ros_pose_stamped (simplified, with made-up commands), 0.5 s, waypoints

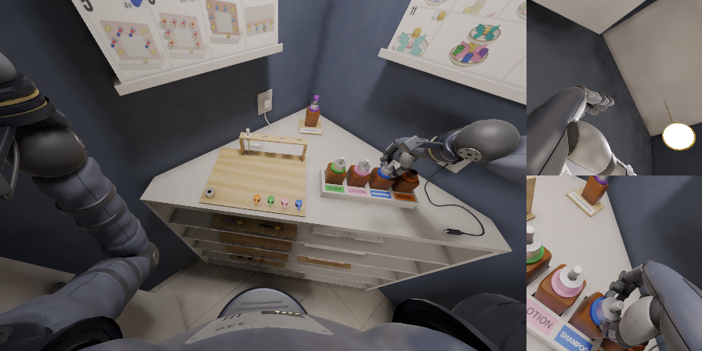R 457 -393 988, 0 0 -100, 100 -8 0, 26, tips 14 26 124, 24 67 125, 6 66 125, -10 40 64, -21 39 57. L 343 219 1435, 32 -63 70, 21 -68 -71, 96, tips 15 12 123, 21 -106 124, 4 -106 125, -13 -107 122, -28 -104 102. Camera 125 -4 1393, 62 -3 -78, -4 -100 0
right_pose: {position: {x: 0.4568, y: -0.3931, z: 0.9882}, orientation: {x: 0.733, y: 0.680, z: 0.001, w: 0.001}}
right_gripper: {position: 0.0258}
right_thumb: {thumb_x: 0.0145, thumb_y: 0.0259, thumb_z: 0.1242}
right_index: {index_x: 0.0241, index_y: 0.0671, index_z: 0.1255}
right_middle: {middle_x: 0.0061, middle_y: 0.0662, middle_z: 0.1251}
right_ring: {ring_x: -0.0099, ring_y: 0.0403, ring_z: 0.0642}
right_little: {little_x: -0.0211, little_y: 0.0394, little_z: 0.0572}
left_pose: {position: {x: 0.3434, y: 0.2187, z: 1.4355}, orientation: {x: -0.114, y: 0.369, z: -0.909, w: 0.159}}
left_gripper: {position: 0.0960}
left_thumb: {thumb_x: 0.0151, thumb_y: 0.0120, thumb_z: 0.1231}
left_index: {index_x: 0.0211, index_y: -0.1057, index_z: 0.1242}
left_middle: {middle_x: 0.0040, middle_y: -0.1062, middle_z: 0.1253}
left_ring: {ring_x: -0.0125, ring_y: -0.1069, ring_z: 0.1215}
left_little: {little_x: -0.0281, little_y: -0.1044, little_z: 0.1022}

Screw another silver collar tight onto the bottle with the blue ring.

right_pose: {position: {x: 0.4578, y: -0.3926, z: 0.9881}, orientation: {x: 0.971, y: 0.238, z: 0.005, w: 0.000}}
right_gripper: {position: 0.0108}
right_thumb: {thumb_x: 0.0173, thumb_y: 0.0461, thumb_z: 0.1182}
right_index: {index_x: 0.0224, index_y: 0.0550, index_z: 0.1225}
right_middle: {middle_x: 0.0061, middle_y: 0.0561, middle_z: 0.1220}
right_ring: {ring_x: -0.0098, ring_y: 0.0402, ring_z: 0.0590}
right_little: {little_x: -0.0208, little_y: 0.0394, little_z: 0.0537}
left_pose: {position: {x: 0.3438, y: 0.2189, z: 1.4353}, orientation: {x: -0.114, y: 0.369, z: -0.909, w: 0.158}}
